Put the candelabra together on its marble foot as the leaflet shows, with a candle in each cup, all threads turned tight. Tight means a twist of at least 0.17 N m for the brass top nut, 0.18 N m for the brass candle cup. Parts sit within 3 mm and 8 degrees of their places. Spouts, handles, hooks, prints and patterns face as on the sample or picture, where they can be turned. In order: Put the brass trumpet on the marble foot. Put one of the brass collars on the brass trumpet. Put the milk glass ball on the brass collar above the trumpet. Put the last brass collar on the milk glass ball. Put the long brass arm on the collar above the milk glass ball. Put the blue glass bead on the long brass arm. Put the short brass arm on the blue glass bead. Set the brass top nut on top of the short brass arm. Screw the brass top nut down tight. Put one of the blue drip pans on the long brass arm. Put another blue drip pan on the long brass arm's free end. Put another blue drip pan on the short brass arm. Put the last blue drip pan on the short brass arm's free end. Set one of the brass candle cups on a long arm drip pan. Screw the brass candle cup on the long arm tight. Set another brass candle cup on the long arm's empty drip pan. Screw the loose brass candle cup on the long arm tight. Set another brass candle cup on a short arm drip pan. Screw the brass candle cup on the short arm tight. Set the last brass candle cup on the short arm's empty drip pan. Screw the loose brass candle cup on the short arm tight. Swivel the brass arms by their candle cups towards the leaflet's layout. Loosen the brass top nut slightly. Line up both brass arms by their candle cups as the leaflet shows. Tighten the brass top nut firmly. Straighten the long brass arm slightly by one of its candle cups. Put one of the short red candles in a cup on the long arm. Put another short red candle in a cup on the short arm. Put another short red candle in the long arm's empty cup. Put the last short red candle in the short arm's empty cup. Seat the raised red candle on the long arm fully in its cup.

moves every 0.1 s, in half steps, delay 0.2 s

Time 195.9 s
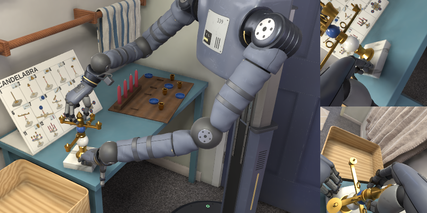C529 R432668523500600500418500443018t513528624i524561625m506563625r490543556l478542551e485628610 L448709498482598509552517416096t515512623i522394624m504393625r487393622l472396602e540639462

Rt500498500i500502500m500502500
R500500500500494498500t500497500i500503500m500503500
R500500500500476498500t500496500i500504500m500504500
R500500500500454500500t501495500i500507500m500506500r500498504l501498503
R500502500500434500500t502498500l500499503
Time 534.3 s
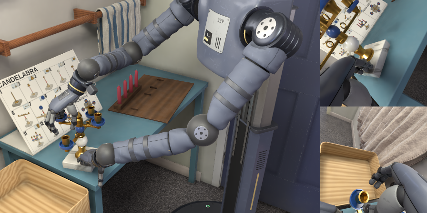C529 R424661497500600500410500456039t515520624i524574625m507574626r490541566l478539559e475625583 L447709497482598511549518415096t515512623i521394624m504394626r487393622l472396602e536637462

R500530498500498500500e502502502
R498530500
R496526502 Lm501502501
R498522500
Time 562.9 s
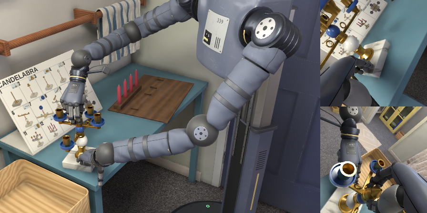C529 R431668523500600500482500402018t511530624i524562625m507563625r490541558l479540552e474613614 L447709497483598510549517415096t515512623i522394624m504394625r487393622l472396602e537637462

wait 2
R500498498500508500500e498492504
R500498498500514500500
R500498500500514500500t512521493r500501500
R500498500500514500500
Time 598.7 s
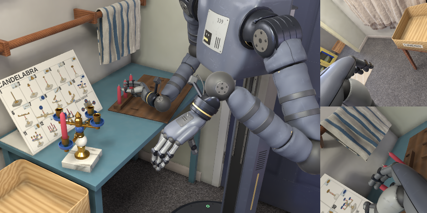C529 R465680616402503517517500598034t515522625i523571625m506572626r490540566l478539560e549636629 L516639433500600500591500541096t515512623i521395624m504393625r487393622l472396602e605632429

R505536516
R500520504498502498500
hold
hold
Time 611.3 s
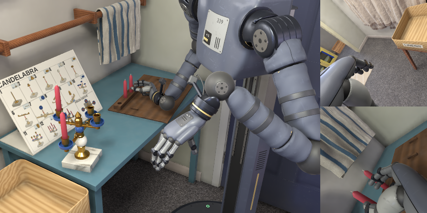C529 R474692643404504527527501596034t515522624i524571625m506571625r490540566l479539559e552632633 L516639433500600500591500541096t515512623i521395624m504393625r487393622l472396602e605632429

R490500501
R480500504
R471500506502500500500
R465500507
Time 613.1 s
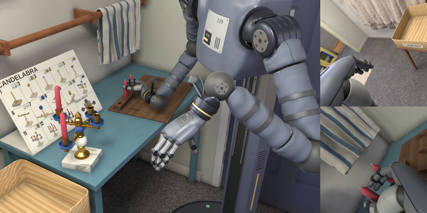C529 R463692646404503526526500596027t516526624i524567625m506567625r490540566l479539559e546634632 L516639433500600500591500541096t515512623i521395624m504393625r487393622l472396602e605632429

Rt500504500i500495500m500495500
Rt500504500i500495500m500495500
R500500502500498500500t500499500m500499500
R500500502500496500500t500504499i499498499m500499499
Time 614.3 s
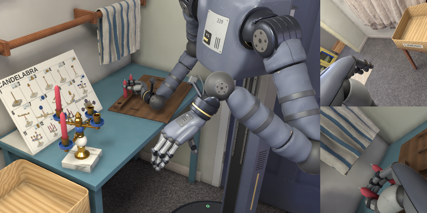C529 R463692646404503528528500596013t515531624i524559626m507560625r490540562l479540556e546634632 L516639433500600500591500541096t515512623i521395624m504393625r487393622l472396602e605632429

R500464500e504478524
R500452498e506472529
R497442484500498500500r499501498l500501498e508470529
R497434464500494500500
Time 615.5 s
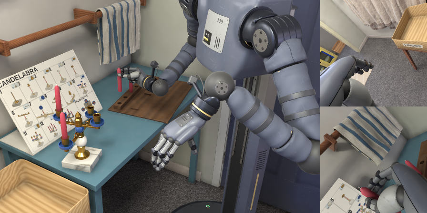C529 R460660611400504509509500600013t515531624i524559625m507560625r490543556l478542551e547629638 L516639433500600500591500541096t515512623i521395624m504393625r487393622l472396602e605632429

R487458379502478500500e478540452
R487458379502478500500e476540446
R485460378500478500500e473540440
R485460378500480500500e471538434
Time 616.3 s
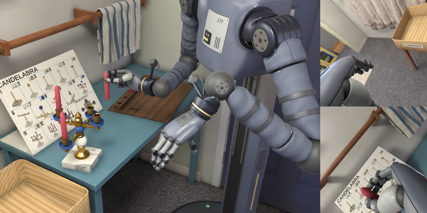C529 R454641556402504479479500598013t515531624i524559625m507560625r490543556l478542551e537646613 L516639433500600500591500541096t515512623i521395624m504393625r487393622l472396602e605632429

R487472391500480500500e470516427
R489482409500484500500e475508438
R493494437500488500500
R497504464500492500500
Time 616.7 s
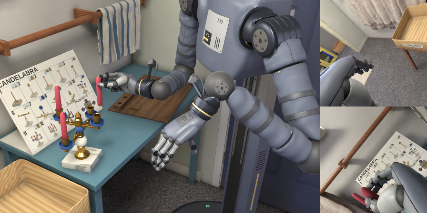C529 R451634530407504465464500593013t515531624i524559625m507560625r490543556l478542551e530651595 L516639433500600500591500541096t515512623i521395624m504393625r487393622l472396602e605632429

R499506484
hold
hold
hold
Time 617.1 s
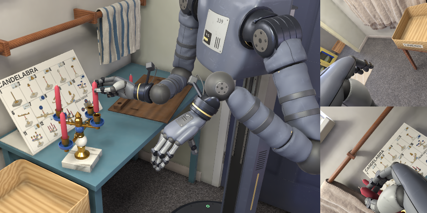C529 R450634520409504459459500591013t515531624i524559625m507560625r490543556l478542551e527652588 L516639433500600500591500541096t515512623i521395624m504393625r487393622l472396602e605632429

R500512502
R500522502
R500524502
R500520502
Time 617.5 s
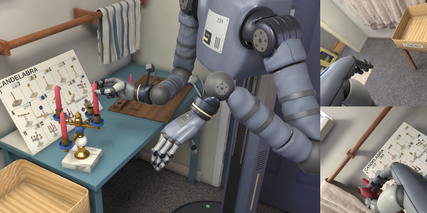C529 R450635520409504459459500591013t515531624i524559625m507560625r490543556l478542551e527652589 L516639433500600500591500541096t515512623i521395624m504393625r487393622l472396602e605632429

R500510500
R500504500
hold
hold
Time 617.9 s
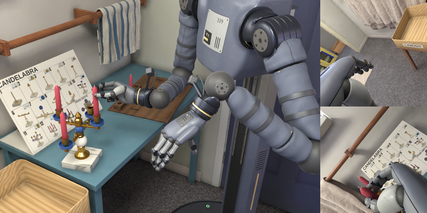C529 R450638520409503459459500591013t515531624i524559625m507560625r490543556l478542551e528652589 L516639433500600500591500541096t515512623i521395624m504393625r487393622l472396602e605632429

R500510500t501516495i498492497m499492497l500500501
R500518500t502522492i498489496m499489495
R500524500
R500530500t500522492
R500534500t498521492l501500500
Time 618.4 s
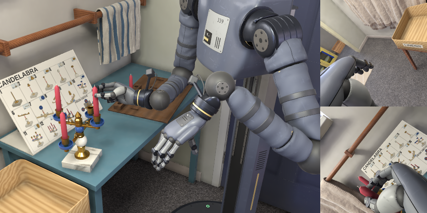C529 R450639520409502459459500591012t517532624i524559625m507560625r490543556l478542551e528652589 L516639433500600500591500541096t515512623i521395624m504393625r487393622l472396602e605632429

R498536500t497522492i497488496
hold
hold
hold
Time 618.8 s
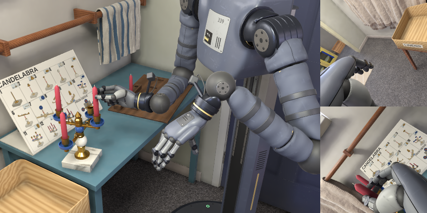C529 R450642520409501459459500591012t523533624i525560626m507560625r490543556l478542551e529652590 L516639433500600500591500541096t515512623i521395624m504393625r487393622l472396602e605632429

R498514500
R498506500
R498498500
R498492498e494500500
R498488498
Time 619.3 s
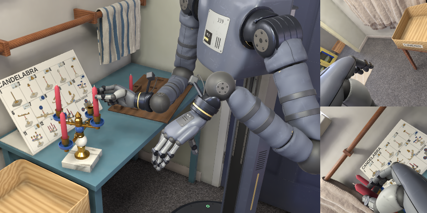C529 R450642520409503459459499591012t522533624i524560626m507560625r490543556l478542551e529652590 L516639433500600500591500541096t515512623i521395624m504393625r487393622l472396602e605632429

R498484500
R500484500t499522492
hold
hold
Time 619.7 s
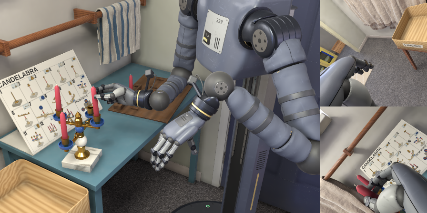C529 R449640520409504459459500591012t519533624i523559626m506560625r490543556l478542551e528652590 L515639433500600500591500541096t515512623i521395624m504393625r487393622l472396602e605632429

Rt501522492
hold
hold
hold
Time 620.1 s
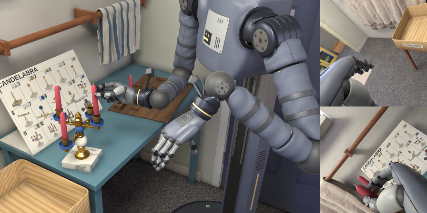C529 R450639520409504459459500591012t520533624i524559626m506559625r490543556l478542551e528652589 L516639433500600500591500541096t515512623i521395624m504393625r487393622l472396602e605632429

R502502502
hold
Rt501523492
hold
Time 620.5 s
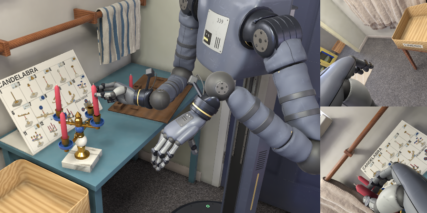C529 R450639520409504459459500591012t520532624i524559626m506559625r490543556l478542551e528652590 L516639433500600500591500541096t515512623i521395624m504393625r487393622l472396602e605632429

hold
R502500500502500502500
R502502500504500506500
R502504500503500508500
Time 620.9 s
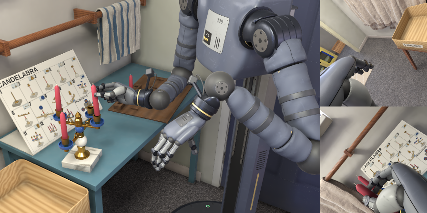C529 R450639520409504459459500591011t521533624i524559626m506559625r490543556l478542551e528652590 L516639433500600500591500541096t515512623i521395624m504393625r487393622l472396602e605632429

R502504502502500506500t501523491m499491497
hold
R502502500
hold
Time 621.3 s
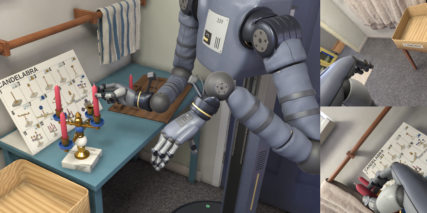C529 R450640520409500459459496591011t522533624i524559626m506558625r490543556l478542551e528652590 L516639433500600500591500541096t515512623i521395624m504393625r487393622l472396602e605632429

R500500500
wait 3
R500498502
hold
R500500500
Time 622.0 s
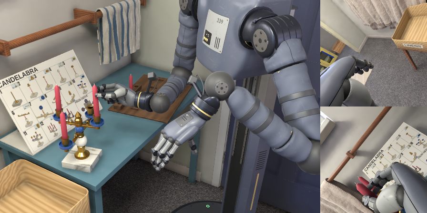C529 R450640520409500459459496591011t522533624i524559626m506558625r490543556l478542551e528652591 L516639433500600500591500541096t515512623i521395624m504393625r487393622l472396602e605632429

hold
hold
R500498500506500502500t499519493i498489496m500494497
R500496500510500505500t499517494i498490497m500495498
R500496502512500505500t499516495i499491497m500496498
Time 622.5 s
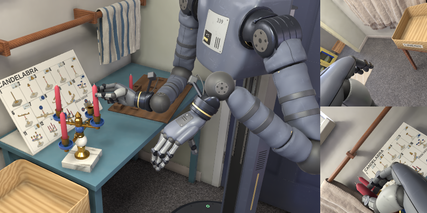C529 R450640520409500459459496591011t522533624i524559626m506558625r490543556l478542551e528652591 L516639433500600500591500541096t515512623i521395624m504393625r487393622l472396602e605632429

R500498502512500505500t499514495i499492497
Rm500496498
R500498500t498513496
Ri499493498
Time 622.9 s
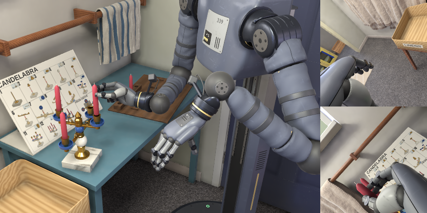C529 R450639520409500459460487590012t522533624i524560626m506559625r490543556l478542551e527651592 L516639433500600500591500541096t515512623i521395624m504393625r487393622l472396602e605632429

Rt499512496m500497498
hold
R500502500
R500502500498500498500
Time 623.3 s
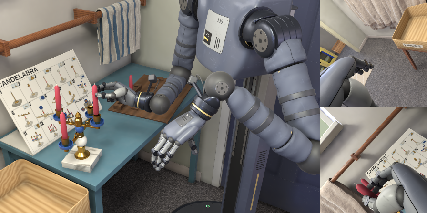C529 R450639520409500459460486590012t521532624i523560626m506559625r490543556l478542551e527651592 L516639433500600500591500541096t515512623i521395624m504393625r487393622l472396602e605632429

R500504500
R502506500
R500508500
hold
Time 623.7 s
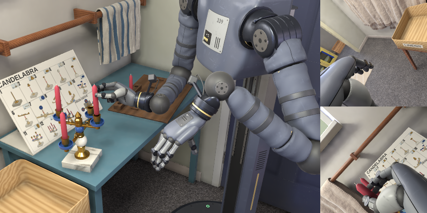C529 R450640520409501459459487590012t522532624i523560626m507559625r490543556l478542551e527651591 L516639433500600500591500541096t515512623i521395624m504393625r487393622l472396602e605632429

R500504500
R500506500
hold
hold
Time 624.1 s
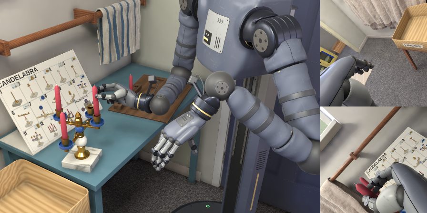C529 R450641520409500459459487590012t522533624i524560626m507559625r490543556l478542551e527651591 L516639433500600500591500541096t515512623i521395624m504393625r487393622l472396602e605632429

R502506502
hold
R500510502
R498512500500500498500
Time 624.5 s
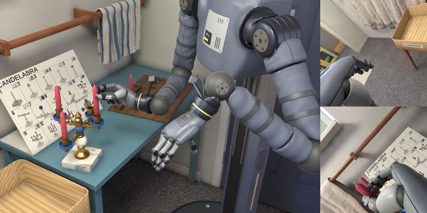C529 R450641520409500459459487591012t522533624i524560626m507560625r490543556l478542551e527651591 L516639433500600500591500541096t515512623i521395624m504393625r487393622l472396602e605632429

hold
hold
hold
R500498502
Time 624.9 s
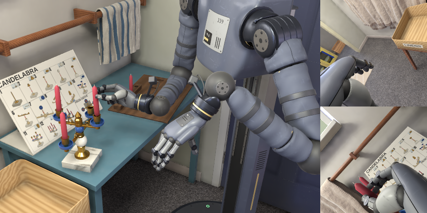C529 R450641520409500459459487591012t523533624i524560626m507560625r490543556l478542551e527651591 L516639433500600500591500541096t515512623i521395624m504393625r487393622l472396602e605632429

R500490502
R500490502494500502500
R500494500490500503500
R500498498494500504500
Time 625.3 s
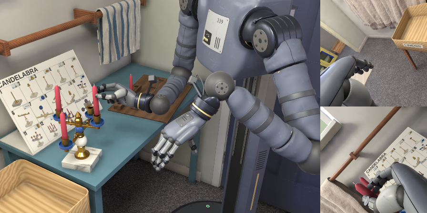C529 R450640520409501459459488591012t522533624i524560626m507560625r490543556l478542551e527651591 L516639433500600500591500541096t515512623i521395624m504393625r487393622l472396602e605632429

hold
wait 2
R502502502
R502506502
R502508502
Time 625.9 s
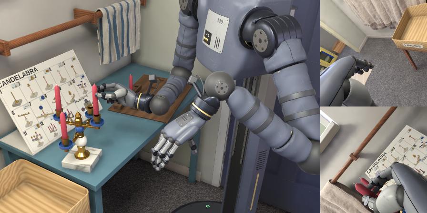C529 R450640520409497459459491591012t522533624i524560626m507560625r490543556l478542551e527651591 L516639433500600500591500541096t515512623i521395624m504393625r487393622l472396602e605632429

R500508500e494498504
R500508500
R500508500
R500508500
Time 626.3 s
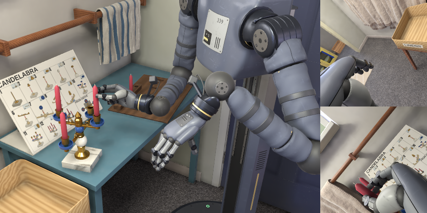C529 R451641520409497459459491591012t522533624i524560626m507560625r490543556l478542551e527651591 L516639433500600500591500541096t515512623i521395624m504393625r487393622l472396602e605632429

R500508500
hold
Rt496511497m499496499
hold
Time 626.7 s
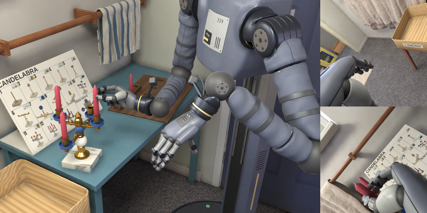C529 R451642520409497459460491591012t523533624i524560626m507560625r490543556l478542551e527651591 L516639433500600500591500541096t515512623i521395624m504393625r487393622l472396602e605632429

hold
R500506500500494498500
R500506500500488498500
R500506502500486498500
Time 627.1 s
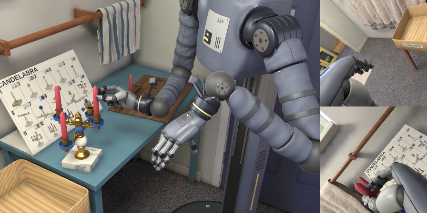C529 R451642520409496459460491591012t523533624i524560626m506560625r490543556l478542551e527651591 L516639433500600500591500541096t515512623i521395624m504393625r487393622l472396602e605632429

R498508504500486498500
R498508504500486498500
R498508502502486498500
R498510502502488498500
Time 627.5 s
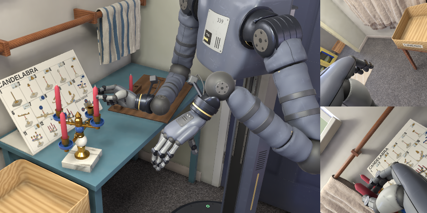C529 R451642521413496451451491587012t523533624i524560626m506560626r490543556l478542551e526650597 L516639433500600500591500541096t515512623i521395624m504393625r487393622l472396602e605632429

R498510502500490498500
hold
hold
hold
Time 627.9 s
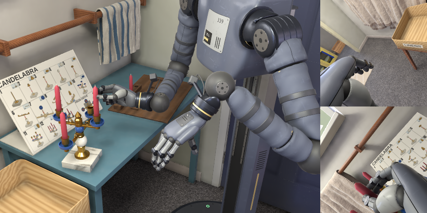C529 R451642521418496443444491582012t523533624i524560626m506560626r490543556l478542551e524649602 L516639433500600500591500541096t515512623i521395624m504393625r487393622l472396602e605632429

R498504500502498498500
R498502500502498496500
R500502500
R500502500502500496500
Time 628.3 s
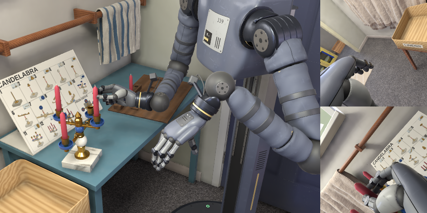C529 R451642521418497443443491582012t523534624i524560626m506560626r490543556l478542551e524649603 L516639433500600500591500541096t515512623i521395624m504393625r487393622l472396602e605632429

R498502500502500496500
R500504500502500496500
R500506500
hold
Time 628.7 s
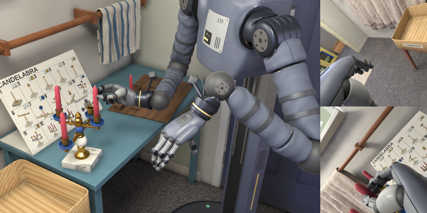C529 R451642521418499442442491581012t522534624i524560626m506560626r490543556l478542551e524649603 L516639433500600500591500541096t515512623i521395624m504393625r487393622l472396602e605632429

R500508500500500500500
R500510500
R498510500500500500500
hold
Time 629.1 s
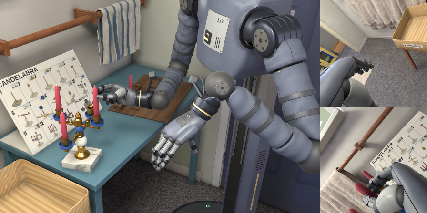C529 R451642521418499442443491581012t522534624i524560626m506560626r490543556l478542551e525649603 L516639433500600500591500541096t515512623i521395624m504393625r487393622l472396602e605632429

Rt495510497i499492497
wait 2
R500504498
R500500500
R500498500
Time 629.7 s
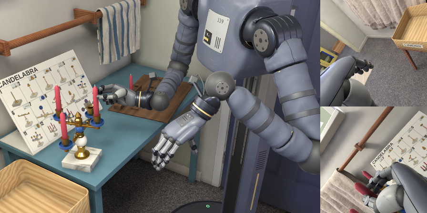C529 R451642521418498442443491582011t523534624i524560626m506560626r490543556l478542551e524649603 L516639433500600500591500541096t515512623i521395624m504393625r487393622l472396602e605632429

R500494500
hold
hold
hold
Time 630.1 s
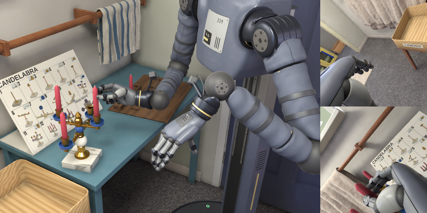C529 R451642521418500442443491581011t521533624i524560626m506560626r490543556l478542551e525649603 L516639433500600500591500541096t515512623i521395624m504393625r487393622l472396602e605632429

Rt499511497
hold
R502498500
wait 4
Rt501511496
R500502500
R500504500
R502506500
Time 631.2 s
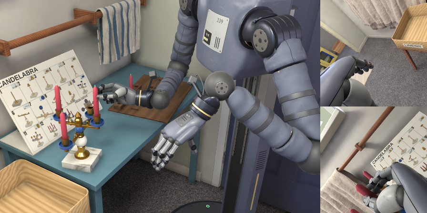C529 R451641521418499442443491581011t520533624i524559625m506559625r490543556l478542551e525649603 L516639433500600500591500541096t515512623i521395624m504393625r487393622l472396602e605632429

R502508500
hold
hold
R500502500
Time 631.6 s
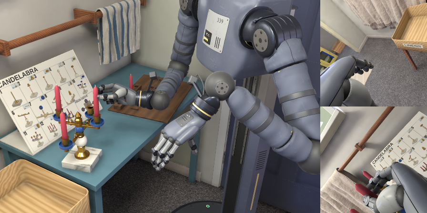C529 R451642521418499442443491582011t521533624i524560625m506559626r490543556l478542551e525649603 L516639433500600500591500541096t515512623i521395624m504393625r487393622l472396602e605632429

R500498500498500498500
hold
R500500498496500498500
R500500498496500498500e494500500
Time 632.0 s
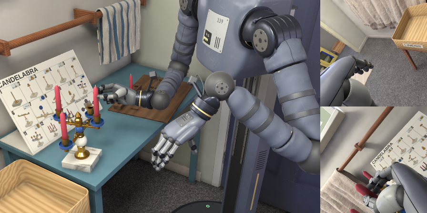C529 R451642521418499442443492582011t521533624i524560625m506559626r490543556l478542551e525649603 L516639433500600500591500541096t515512623i521395624m504393625r487393622l472396602e605632429

R500500500496500498500
R500500500
hold
hold
